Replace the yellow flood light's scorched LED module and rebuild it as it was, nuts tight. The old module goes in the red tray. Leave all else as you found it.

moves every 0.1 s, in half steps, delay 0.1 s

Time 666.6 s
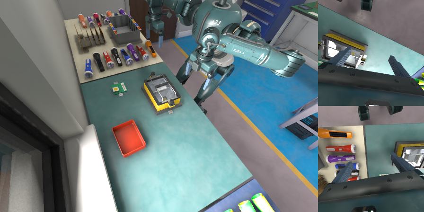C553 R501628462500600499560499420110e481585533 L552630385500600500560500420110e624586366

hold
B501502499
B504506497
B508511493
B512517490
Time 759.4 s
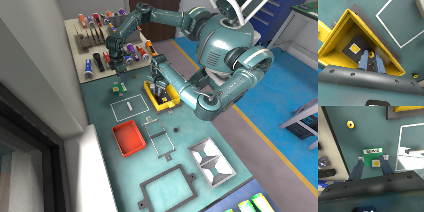C553 R453659413500600500551500414047e484597483 L507666394500600499410501543018e550612333

R470530461499524502500 L499500502501394503500
R484534479499514502500 L499500502501394503500
R493524492 L499500502501392503500
L499500502501392503500
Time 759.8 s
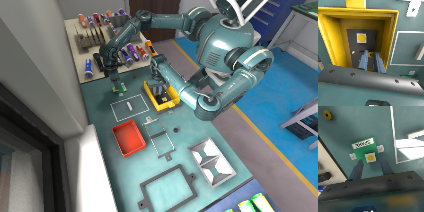C553 R447665406500600500537500407047e485601470 L507666394501600500406501466018e550612333

L499500502500394504500e499502502
R499500502 L499500502498394504500
L499500502499394502500
L499500502499394502500
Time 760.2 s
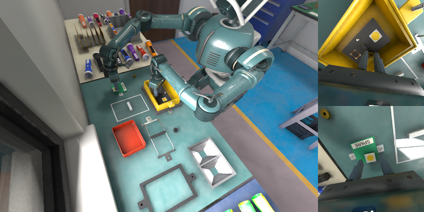C553 R447665406500600500537500407047e485602470 L507666394501600501458501409018e550614332

L500500500497394501500e500502500
L500500500497394501500
L498500499497394501500
R500500500 L498500499497394501500e500502500
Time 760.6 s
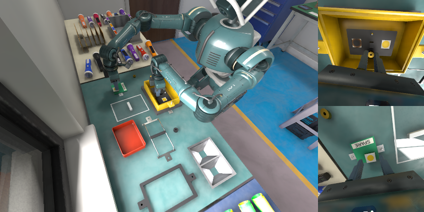C553 R447665406500600500537500407047e485602470 L507666395500600501535501406018e550615333

L500500500497392501500
L500500500500392500500
L500500500500394500500e499504502
L500500500500394500500
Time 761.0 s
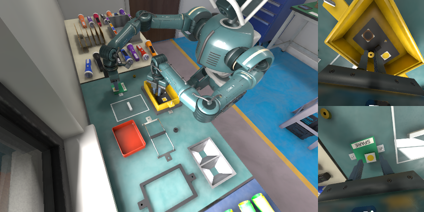C553 R447665406500600500537500407047e485602470 L507666395500600500591500460018e550616333

L501500498500394500500
L501500498500402500500
L500500500500438500500
L500500500500476500500
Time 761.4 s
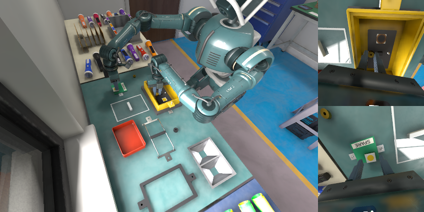C553 R447665406500600500537500407047e485602470 L507666395500600500595500530018e550618333

hold
hold
L500500500500500500510
L500500500500500500508
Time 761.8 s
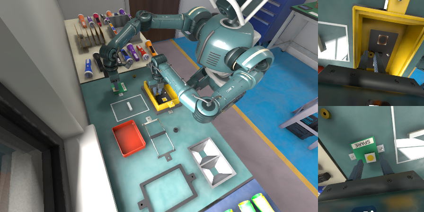C553 R447665406500600500537500407047e485602470 L507666395500600500594500535019e550618333

hold
hold
L500500500500508500500
L500498500500544500500e498486499
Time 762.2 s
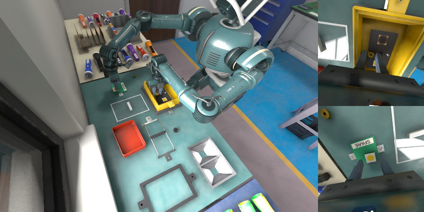C553 R447665406500600500537500407047e485602470 L507666395500600500594500534026e550618333

L500498500500584500500
L500498500500602500500
L500498500500606500500
L500498500500606500500
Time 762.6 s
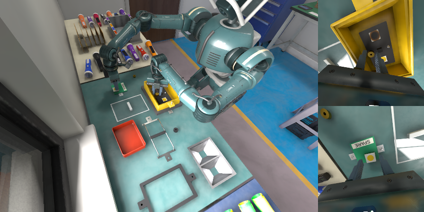C553 R447665406500600500537500407047e485602470 L507666395500600500597500475026e550616333

L500500500500606500500
L500500500498606499500e501490498
L500500500498606499500
L500500500500606500500
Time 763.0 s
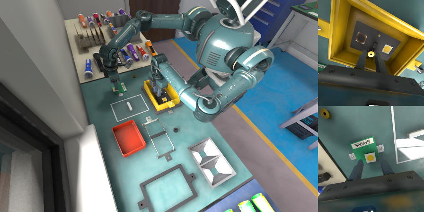C553 R447665406500600500537500407047e485602470 L507665394500600500550500414026e550615333

L500502500501606498500
L500500500499606497500
L500498500498606499500e497488501
L500498500500606500500
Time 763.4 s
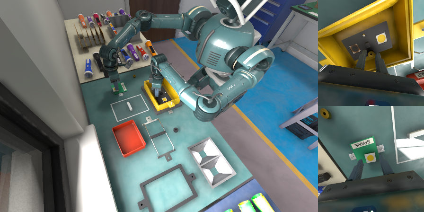C553 R447665406500600500537500407047e485601470 L507666395500600500474500403026e550614333

L500500500500606500500
L500500500500606500500
L500500500500606500500
L500500500499606497500e501492498
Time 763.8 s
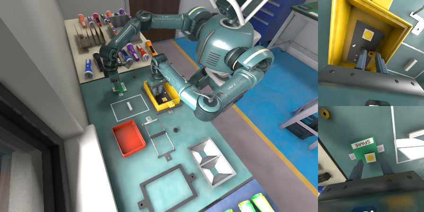C553 R447665406500600500537500407047e485602470 L507665395500600500413500450026e550613333

L500500500498606499500
L500500500500606500500
L500502500500606500500
L500500500500606500500
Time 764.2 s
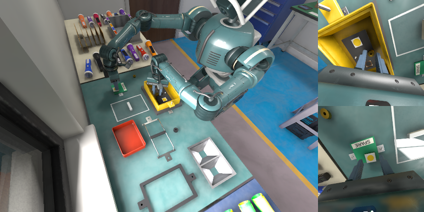C553 R447665406500600500537500407047e485601470 L507666394500600500404500526026e550612333

L500500500498606499500e501490498
L500500500498606499500
L500500500501606498500
L500500500501606498500
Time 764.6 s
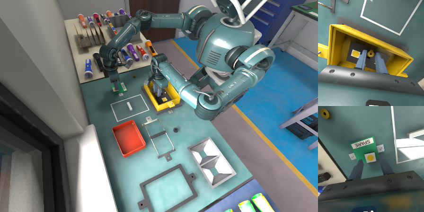C553 R447665406500600500537500407047e485601470 L507666395500600500451500587026e550611333

L498498499500606500500
L500498500500606500500
L500500500500606500500
L500500500500606500500
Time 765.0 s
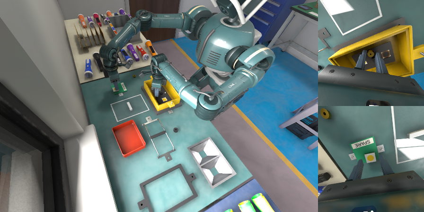C553 R447665406500600500537500407047e485601470 L507665395500600500527500596026e550611332

L500500500500600500500e498492499
L500500500500562500500
L500500500500522500500
L500498500500504500500
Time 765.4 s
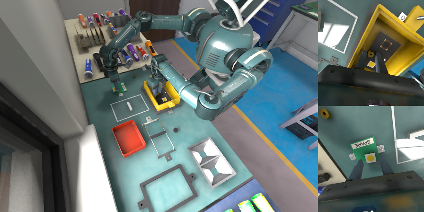C553 R447665406500600500537500407047e485603470 L507665395500600500575500567026e550610332

hold
hold
L500504500
L500506500500500500474
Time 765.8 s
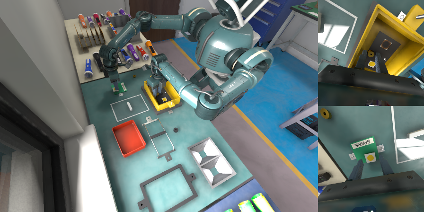C553 R447665406500600500537500407047e485602470 L507665394500600500575500566026e550610332

hold
hold
hold
L502500501500492500500
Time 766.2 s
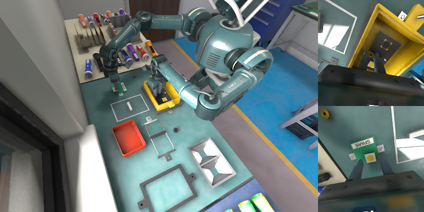C553 R447665406500600500537500407047e485602470 L507666394500600500575500566017e550610332

L502500501500456500500
L500500500500416500500
L500500500500398500500
L502500501500394500500e500500500
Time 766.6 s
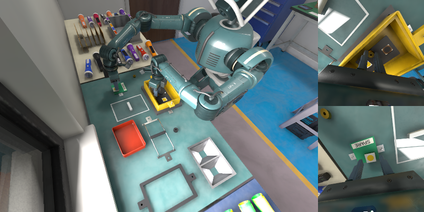C553 R447665406500600500537500407047e485602470 L507666394500600500542500591017e550611332

L502500501500394500500
L502500501500394500500
L502500501500394500500e500502500
L502500501499394502500
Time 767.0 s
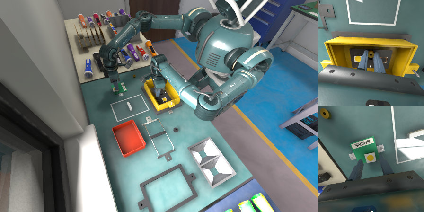C553 R447665406500600500537500407047e485602470 L507666394500600500465500594017e550611332

L501500503499394502500
L501500503500394500500e501496498
L501500503502394501500
L501500503502394501500
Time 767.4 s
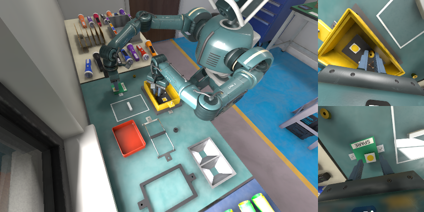C553 R447665406500600500537500407047e485602470 L507666394500600499409500541017e550611332

L501500503502394501500
L499500502501394503500
L499500502501394503500
L499500502501394503500e500498500
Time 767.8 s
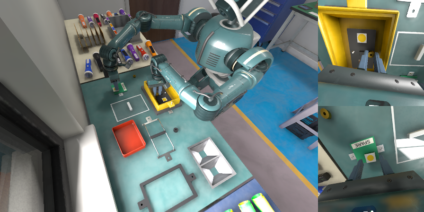C553 R447665406500600500537500407047e485602470 L507666394501600500406501465017e550612333

L499500502501394503500
L499500502500394504500
L499500502498394504500
L499500502499394502500
